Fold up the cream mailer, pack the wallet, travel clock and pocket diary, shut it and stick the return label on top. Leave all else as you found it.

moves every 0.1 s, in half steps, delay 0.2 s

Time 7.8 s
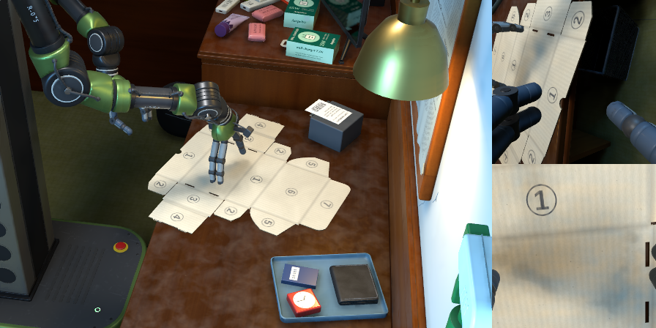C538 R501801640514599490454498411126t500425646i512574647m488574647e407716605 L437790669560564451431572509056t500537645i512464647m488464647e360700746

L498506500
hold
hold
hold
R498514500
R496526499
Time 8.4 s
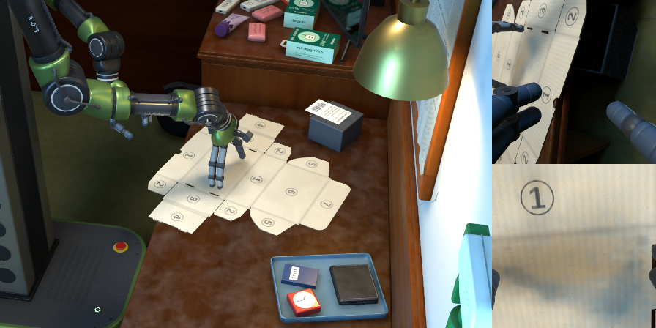C538 R501804640514599490454498411126t500425646i512574647m488574647e406722604 L437793669560564451431572509056t500537645i512464647m488464647e359706746

R496534499
R496530499
R498520498
hold
hold
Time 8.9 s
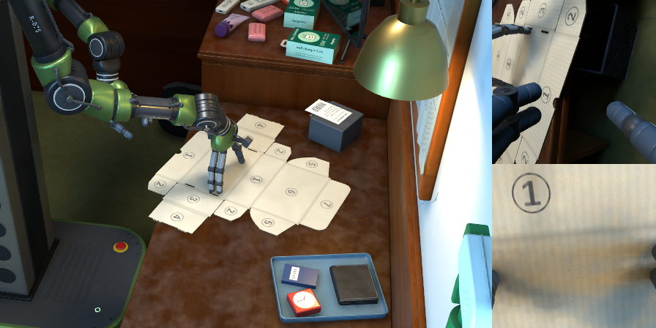C538 R501808640514599491454498411126t500425645i512574647m488574646e408722605 L437793669560564451431572509056t500537645i512464647m488464647e359706746

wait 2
R498512498 L500504498
R500516498 L500508498
R509516489498492500500m500498501 L499514496
R516516480498482500500 L499518496
R512516468498472500500 L499518496
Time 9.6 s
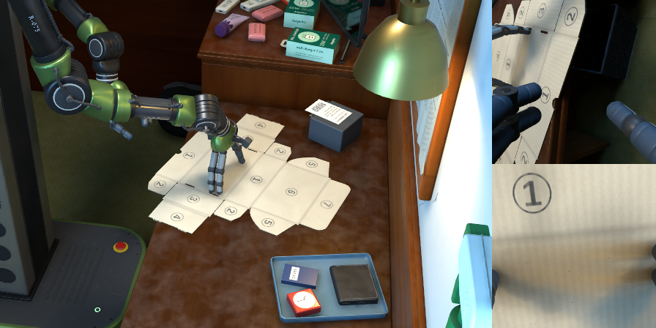C538 R501808640515599491454499411126t500425646i512574647m488575646e408722605 L436794669560564451431572509056t500537645i512464647m488464647e360706746

R501516464498466500500 L501516496500498500500
R476514467498466502500m500496502 L501512496
R456514473500468500500 L499510496
R455516482t500503502
R466516488t500504502
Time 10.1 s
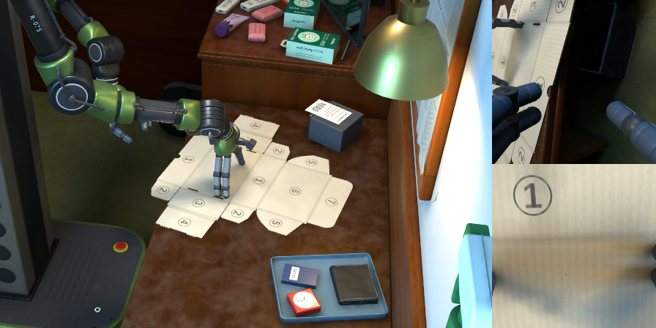C538 R502808636516598493468498405126t500422644i512574647m488574646e410721604 L436797668560563452431572508056t500537645i512464647m488464647e362707747

R477516493500494502500t500505502
Rt500505502
Rt500505502
Rt500505502
Rt500506502
